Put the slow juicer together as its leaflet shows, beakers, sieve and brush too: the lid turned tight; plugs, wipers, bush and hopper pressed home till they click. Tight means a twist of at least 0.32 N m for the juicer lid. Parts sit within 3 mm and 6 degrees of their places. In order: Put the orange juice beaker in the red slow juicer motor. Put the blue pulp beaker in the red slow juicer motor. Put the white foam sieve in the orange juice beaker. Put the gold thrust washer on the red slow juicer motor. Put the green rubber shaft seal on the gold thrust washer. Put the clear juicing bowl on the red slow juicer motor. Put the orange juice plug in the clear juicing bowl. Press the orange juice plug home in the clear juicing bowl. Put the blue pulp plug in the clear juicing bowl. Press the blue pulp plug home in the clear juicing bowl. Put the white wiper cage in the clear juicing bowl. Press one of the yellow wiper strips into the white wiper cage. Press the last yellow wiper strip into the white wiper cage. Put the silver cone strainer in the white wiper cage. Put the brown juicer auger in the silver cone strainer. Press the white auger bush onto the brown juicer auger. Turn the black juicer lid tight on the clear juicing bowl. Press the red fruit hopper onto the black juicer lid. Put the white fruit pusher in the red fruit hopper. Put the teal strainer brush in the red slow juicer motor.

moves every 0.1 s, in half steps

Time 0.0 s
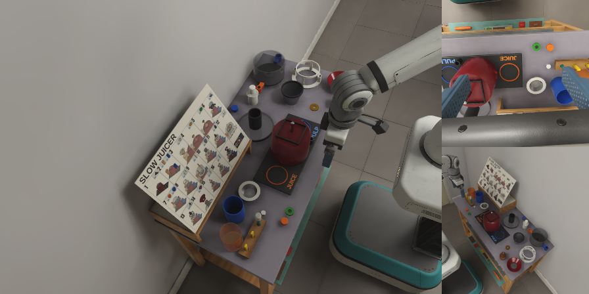C557 R558701365500600500455500411110e644607381

hold
B503500500
B510500500
B515500500
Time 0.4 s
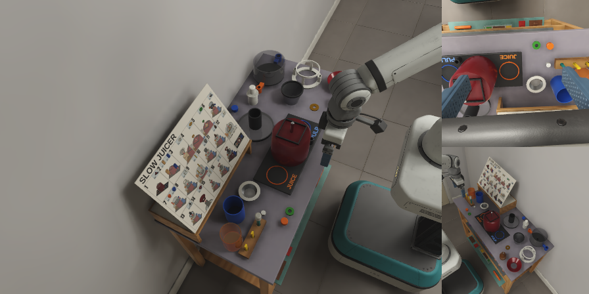C557 R556701366500600500455500411110e642607382

B513500500
hold
hold
hold
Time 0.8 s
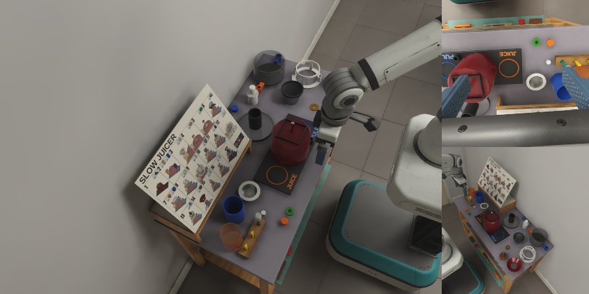C557 R554701367500600500455500411110e639607383

hold
R489508495
R479516488500502500482
R458534480500504500500
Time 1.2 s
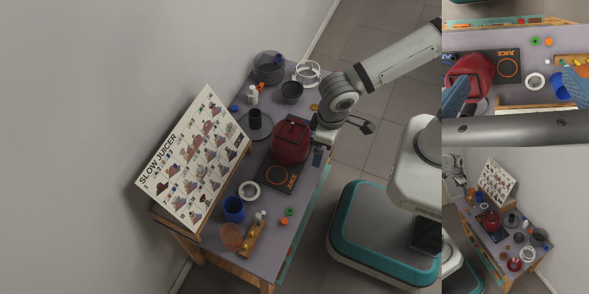C557 R551703366501600500454500411110e637608383

R442548471500504500500
R431560466500506500500
R424564462500506500500
R423566461500506500500
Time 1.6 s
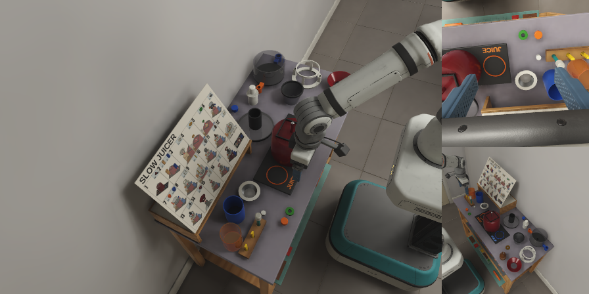C557 R537716359501600500451501413092e620613378

R421568460499506502500
R421568460499506502500
R420566461499506502500
R421566460499506502500
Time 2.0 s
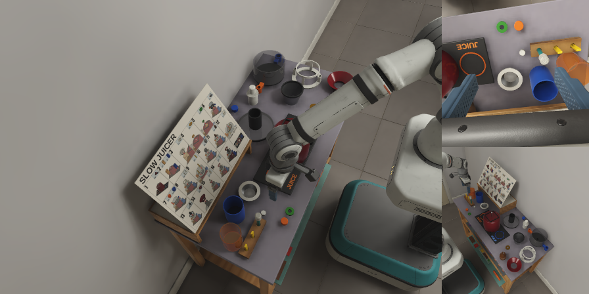C557 R521730351501600500447501415092e601623372

R423568461499506502500
R423568461500506500500
R422568463500508500500
R420568461
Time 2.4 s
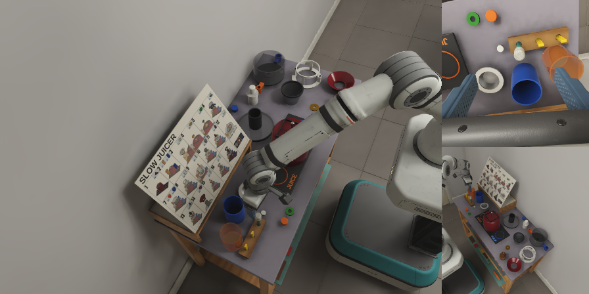C557 R505744343502600500443501418092e585638366

R423568461501506503500
R423568461501506503500
R423568461499506502500
R426566463499506502500
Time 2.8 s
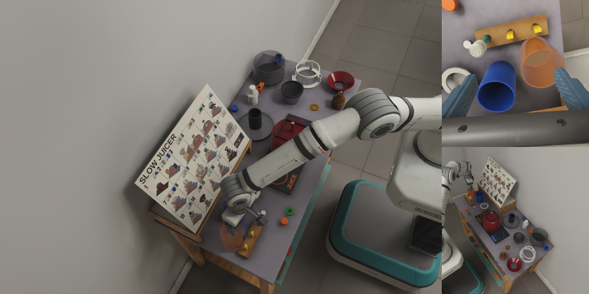C557 R489758335501600500440501420092e572658361

R433562467499506502500
R449550476
R468536483499502502500
R484518492
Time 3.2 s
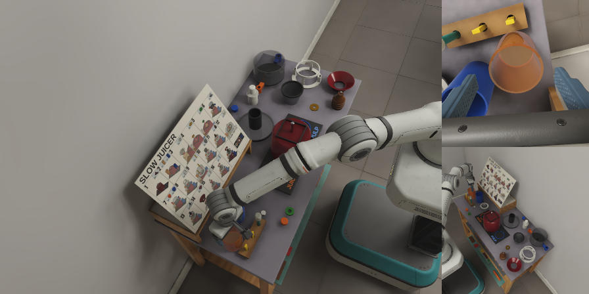C557 R480768330501600500438501422092e564678358

R495506497
hold
hold
hold
R502512501
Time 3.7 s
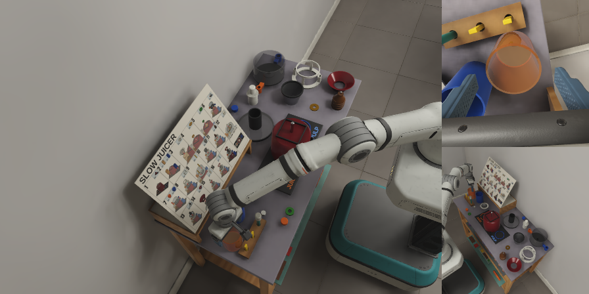C557 R480768330500600500438500422092e564679357

R502524504500502500500
R502536504
R502536501
R500534500
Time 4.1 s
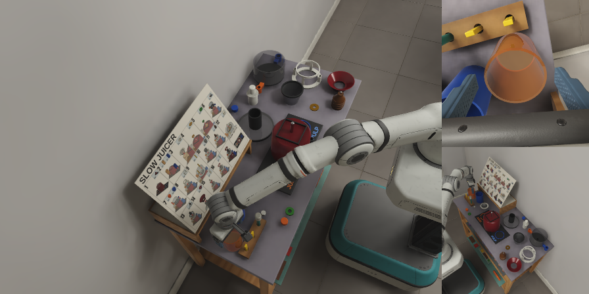C557 R480773331501600500437500422092e563682357

R500528500
R500518500
hold
hold
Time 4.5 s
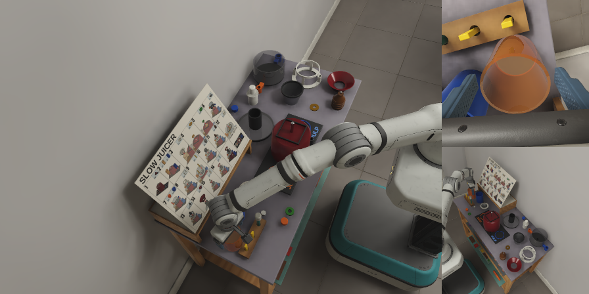C557 R480778331500600500437500422092e563685357

hold
hold
R500500500500500500477
hold
hold
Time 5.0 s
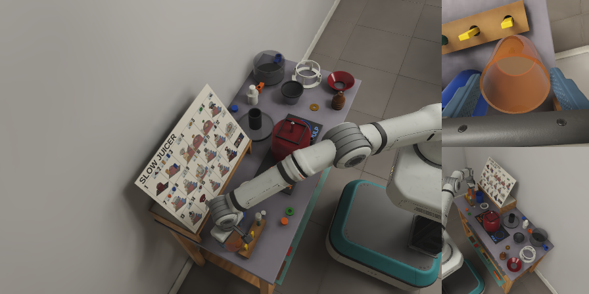C557 R480778331501600500437500422077e563685357

hold
hold
hold
R500488500500500500495
R500470500
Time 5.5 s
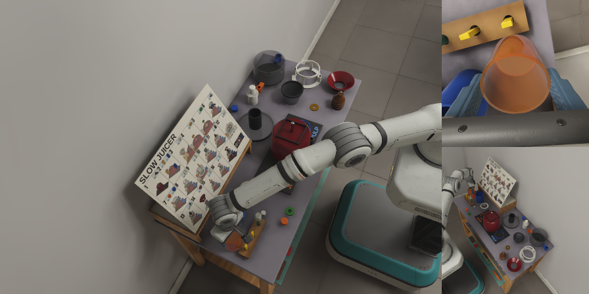C557 R480777331501600500437500422073e563684357

R501444503
R506420506500502500500
R512404515500506500500
R519396525500508500500
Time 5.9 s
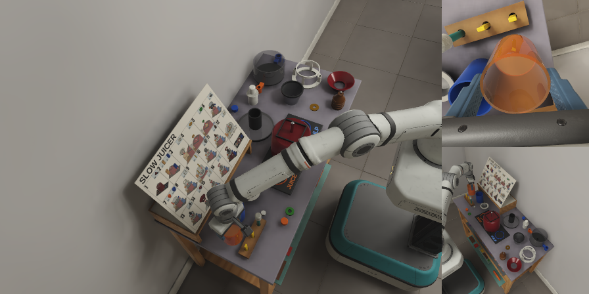C557 R481761333500600500435500424073e565674359

R530402542500512500500
R542414556501518498500
R552436570501522498500
R560458580500524500500
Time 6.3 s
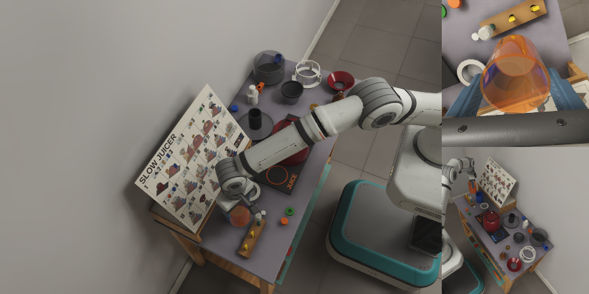C557 R490745345500600500426500433073e573654365

R564480588500528500500
R565496591500530500500
R566512589501528498500
R564524588501528498500
